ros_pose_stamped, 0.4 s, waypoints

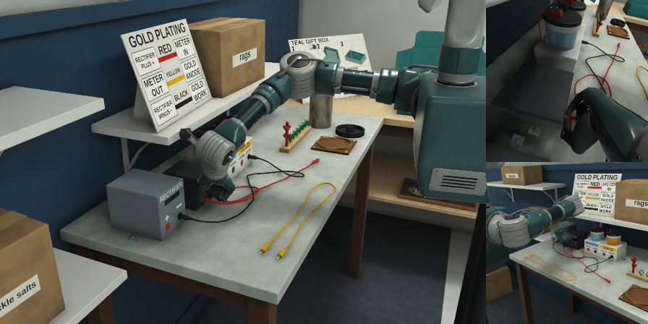R 618 -13 21, 45 9 -89, -26 -94 -22, 0, tips 16 38 106, 18 57 109, 7 45 62, -10 43 56, -22 41 51. Base. Camera 202 1002 614, 26 -88 -40, -96 -28 -1
pose: {position: {x: 0.6177, y: -0.0135, z: 0.0206}, orientation: {x: -0.960, y: 0.152, z: -0.221, w: 0.081}}
gripper: {position: 0.0000}
thumb: {thumb_x: 0.0158, thumb_y: 0.0376, thumb_z: 0.1057}
index: {index_x: 0.0183, index_y: 0.0571, index_z: 0.1090}
middle: {middle_x: 0.0068, middle_y: 0.0453, middle_z: 0.0624}
ring: {ring_x: -0.0099, ring_y: 0.0431, ring_z: 0.0560}
little: {little_x: -0.0222, little_y: 0.0414, little_z: 0.0507}
base: {forward: 0.0000, left: 0.0000, turn_left: 0.000}

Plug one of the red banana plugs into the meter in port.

pose: {position: {x: 0.6155, y: -0.0129, z: 0.0215}, orientation: {x: -0.960, y: 0.151, z: -0.221, w: 0.081}}
thumb: {thumb_x: 0.0158, thumb_y: 0.0366, thumb_z: 0.1057}
index: {index_x: 0.0177, index_y: 0.0582, index_z: 0.1091}
middle: {middle_x: 0.0068, middle_y: 0.0450, middle_z: 0.0628}
ring: {ring_x: -0.0101, ring_y: 0.0435, ring_z: 0.0564}
little: {little_x: -0.0213, little_y: 0.0414, little_z: 0.0511}
base: {forward: 0.0005, left: -0.0001, turn_left: 0.000}
